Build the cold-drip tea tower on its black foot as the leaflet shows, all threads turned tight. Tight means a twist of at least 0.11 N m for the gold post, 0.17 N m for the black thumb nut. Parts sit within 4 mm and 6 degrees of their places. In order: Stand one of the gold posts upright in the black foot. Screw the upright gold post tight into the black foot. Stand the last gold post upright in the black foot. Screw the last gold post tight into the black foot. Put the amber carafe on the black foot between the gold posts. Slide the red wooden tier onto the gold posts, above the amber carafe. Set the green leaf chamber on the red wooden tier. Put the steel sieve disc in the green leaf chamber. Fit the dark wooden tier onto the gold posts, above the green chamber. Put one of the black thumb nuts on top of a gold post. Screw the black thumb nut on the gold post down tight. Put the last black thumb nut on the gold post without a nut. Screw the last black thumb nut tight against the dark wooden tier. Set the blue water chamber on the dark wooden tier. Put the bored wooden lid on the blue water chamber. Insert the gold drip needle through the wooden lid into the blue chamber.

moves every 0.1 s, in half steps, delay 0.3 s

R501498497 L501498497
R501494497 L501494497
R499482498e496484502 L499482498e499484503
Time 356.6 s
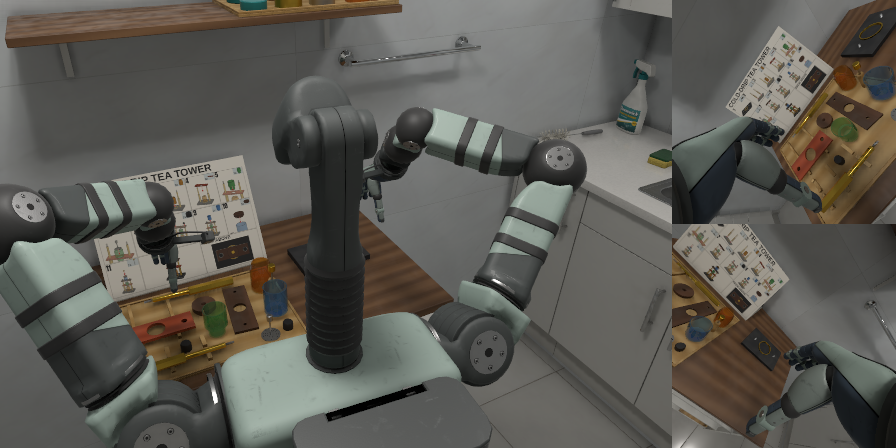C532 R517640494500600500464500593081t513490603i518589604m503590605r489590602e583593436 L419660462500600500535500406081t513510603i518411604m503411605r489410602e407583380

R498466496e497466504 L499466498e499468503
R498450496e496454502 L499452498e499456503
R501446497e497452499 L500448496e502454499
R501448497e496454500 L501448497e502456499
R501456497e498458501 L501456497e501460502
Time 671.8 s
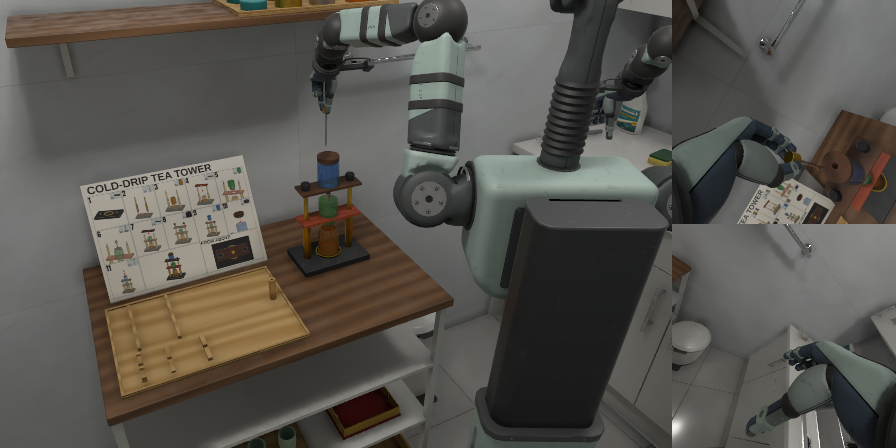C532 R652616545500600500501500600081t513490603i518589604m503590605r489590602e699569475 L495614566500600500524500403010t513473604i519450605m505450605r492464547e544550492

Lt500485495i499508497
L499498498
L498502501
L499508503501500497500
L499512503
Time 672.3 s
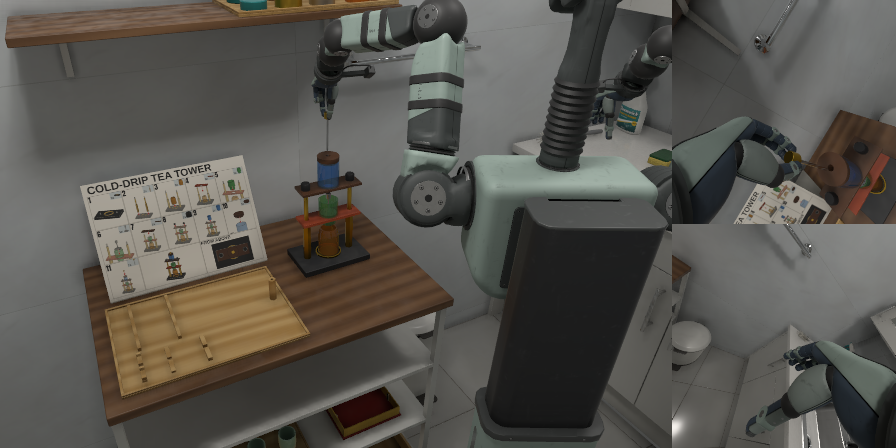C532 R652616544500600500501500600081t513490603i518589604m503590605r489590602e699569475 L495617566500600500524500403010t513473604i519450605m505450605r492464547e544550492

L499514498
L498514496499500498500
L501514497
L501510497
hold
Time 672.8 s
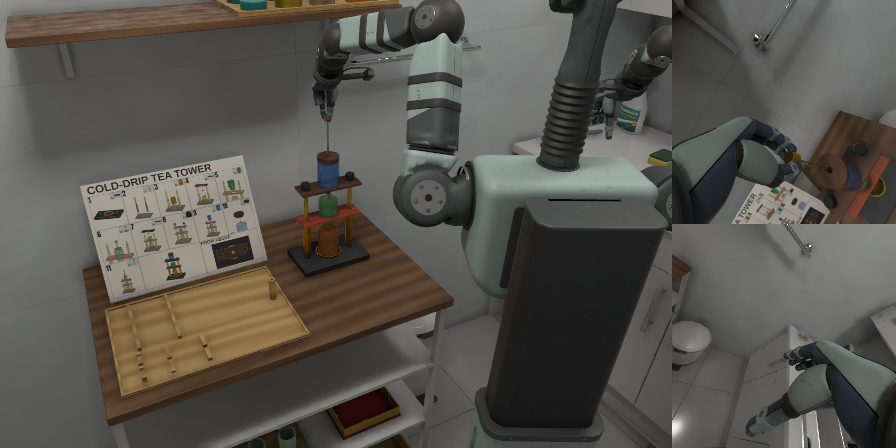C532 R652616545500600500501500600081t513490603i518589604m503590605r489590602e699569475 L495620566501600501524500403010t512473604i520450605m505450605r492464547e543551493

L499500498
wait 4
L498500496
hold
hold
L498498496
hold
L499500498
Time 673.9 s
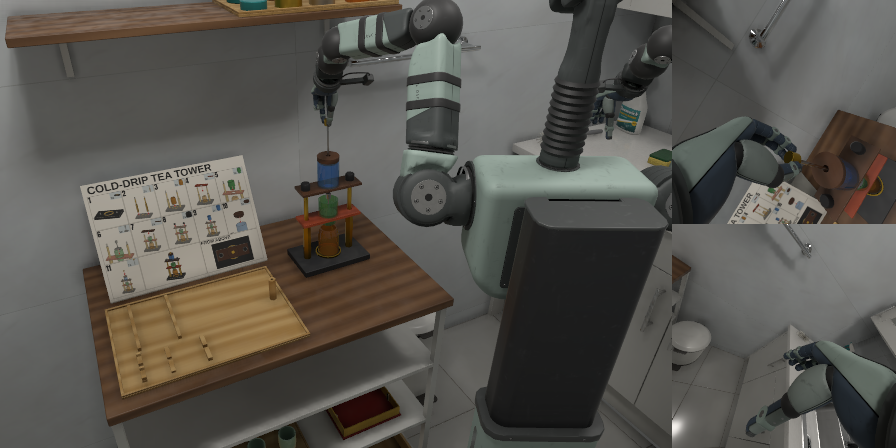C532 R652616545500600500501500600081t513490603i518589604m503590605r489590602e699569475 L495622566502600500524500403010t512473604i520450605m505450605r492464547e542551494

L499508498
L499520498
L501534497501500502500
L501544497
L501548497
L501548497
L501548497e501518529
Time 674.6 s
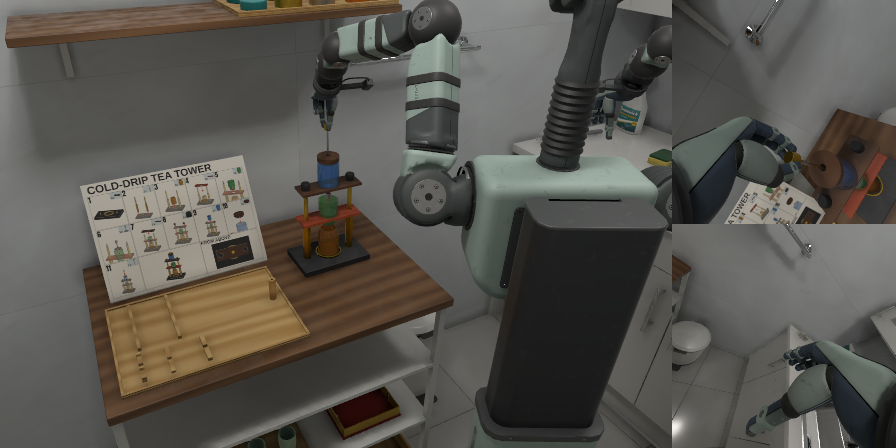C532 R652616545500600500501500600081t513490603i518589604m503590605r489590602e699569475 L495627566501600501524500403010t512473604i520450605m505450605r492464547e542552497

L499546498501500502500
L499540498
L501528497
L501514497
hold
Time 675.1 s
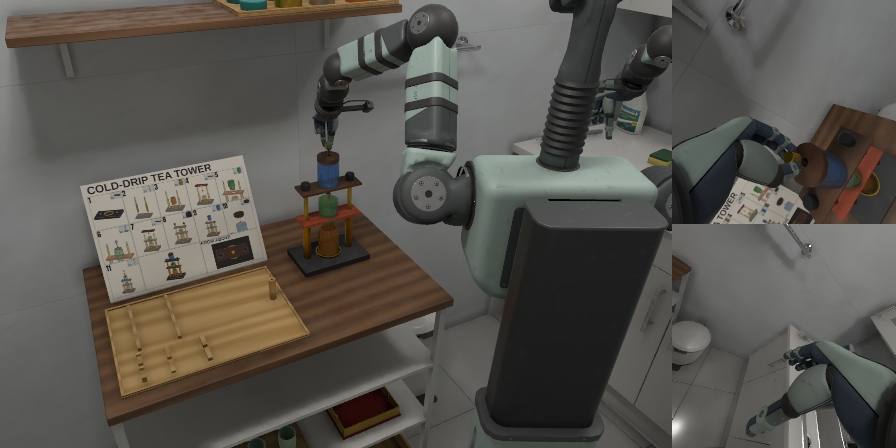C532 R652616545500600500501500600081t513490603i518589604m503590605r489590602e699569475 L495639566500600501524501403010t512473604i520450605m505450605r492464547e542556503

hold
Lt501493498i499504498m500504498
Lt501500500i500501500m500501500
L499498498t500501500i500499500m500499500
hold
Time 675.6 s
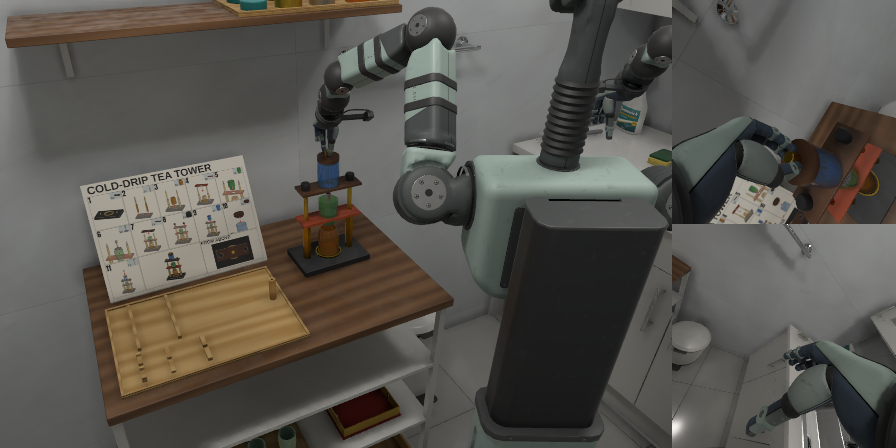C532 R652616545500600500501500600081t513490603i518589604m503590605r489590602e699569475 L495642566500600501524501403012t513474604i520450605m505450606r492464547e542557504

Lt499500500i500499500m500499500
Lt500501500i500499500m500499500
Lt500505500i500495500m500494500
Lt500509500i500491500m500490500r500501504
Li500490500m500490500r500502505
Lr500502506
Lr500501505
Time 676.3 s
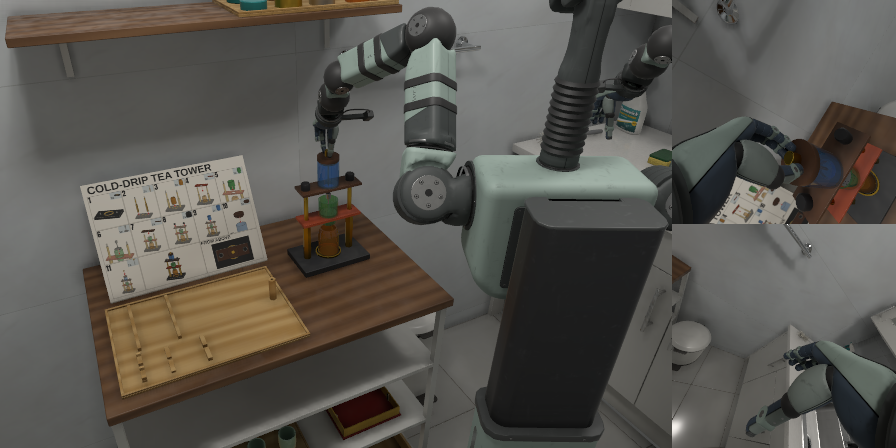C532 R652616545500600500501500600081t513490603i518589604m503590605r489590602e699569475 L495642566500600501524501403020t512478604i520446605m505445606r492464547e542557504

hold
hold
Lm501500500
L498498496
hold
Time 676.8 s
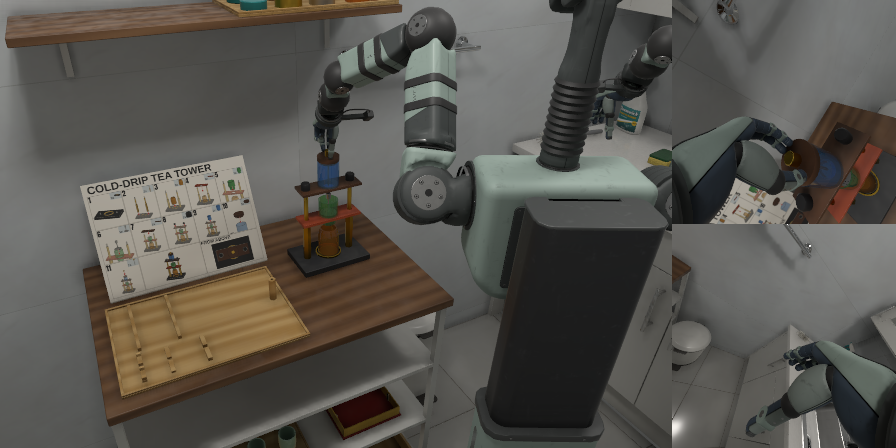C532 R652616545500600500501500600081t513490603i518589604m503590605r489590602e699569475 L495642566500600501524501403035t512484604i520437605m505437606r492466555e542557504

L499492498
L501482497
L499470485
L496458464
L492456439
L489464416
L487474402
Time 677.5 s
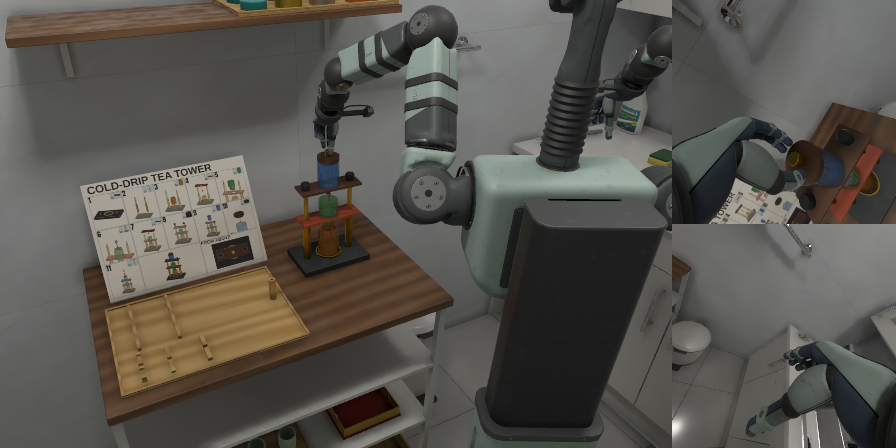C532 R652616545500600500501500600081t513490603i518589604m503590605r489590602e699569475 L495639566500600501524501403035t512484604i520437605m506437606r492466555e543555501

L486476400e512478447
L489478410e518488464
L492484430e521496483
L497490457e513500496
L497496481e507500501
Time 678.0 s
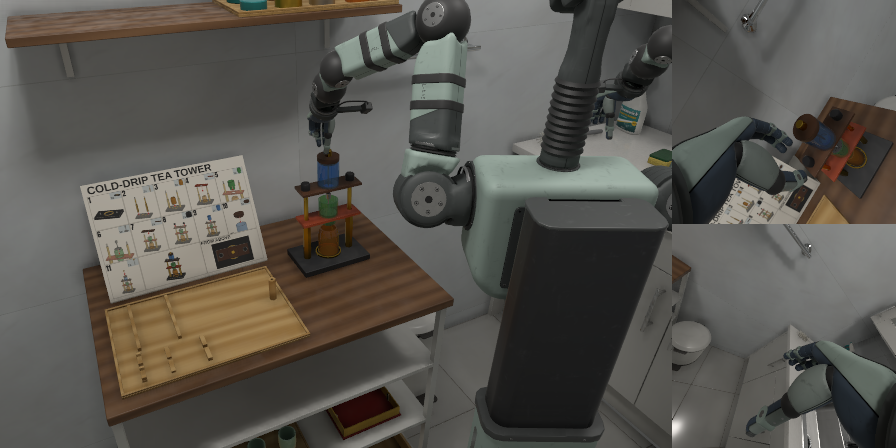C532 R652616544500600500501500600081t513490603i518589604m503590605r489590602e699569475 L493630545500600501524501403035t512484604i520437605m506437606r492466555e545548487

hold
hold
L498500496
hold
hold
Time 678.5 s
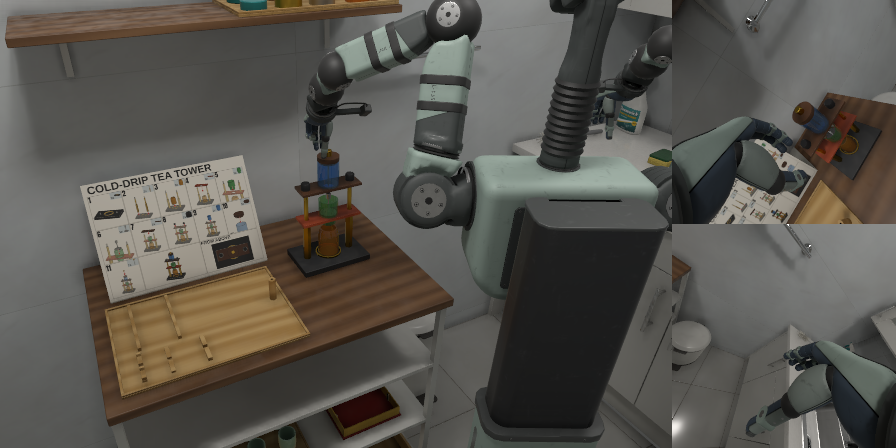C532 R652616545500600500501500600081t513490603i518589604m503590605r489590602e699569475 L492628536500600501524501403035t512484604i520437605m506437606r492466555e548548485

hold
hold
hold
hold
hold
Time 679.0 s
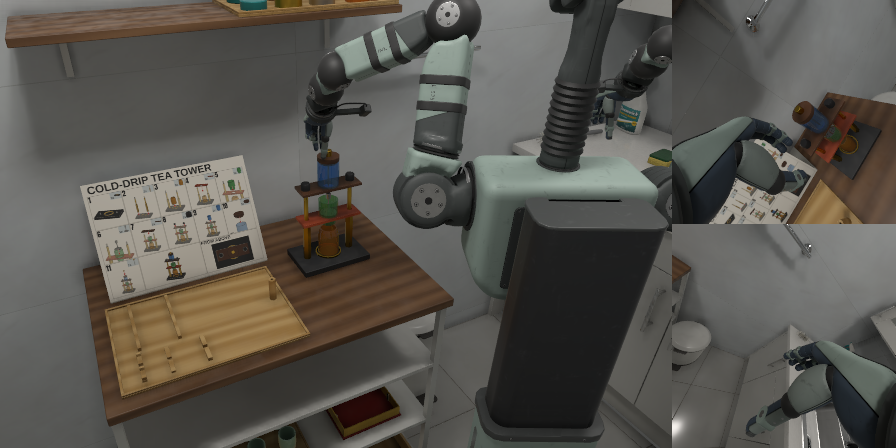C532 R652616545500600500501500600081t513490603i518589604m503590605r489590602e699569475 L492628535500600501524501403035t512484604i520437605m506437606r492466555e547548485

hold
hold
hold
hold
hold
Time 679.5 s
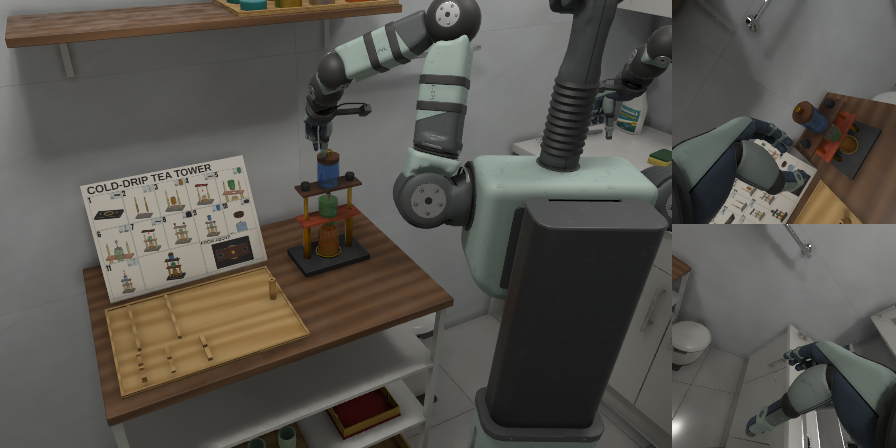C532 R652616545500600500501500600081t513490603i518589604m503590605r489590602e699569475 L492628535500600501524501403035t512484604i520437605m506437606r492466555e547548485

done
